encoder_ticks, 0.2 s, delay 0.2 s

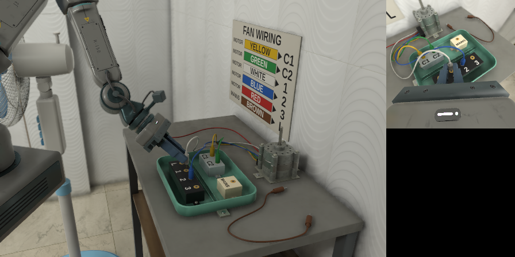R joints 3 48 -46 141 17 -30 41, 290 -390 76, 4 -76 -65, -100 -6 1, 11. Torso joints 552. Base. Camera -452 -597 491, 89 22 -40, 24 -97 0
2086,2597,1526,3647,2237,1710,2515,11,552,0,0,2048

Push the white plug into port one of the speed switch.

2094,2616,1542,3643,2243,1696,2525,0,552,0,0,2048
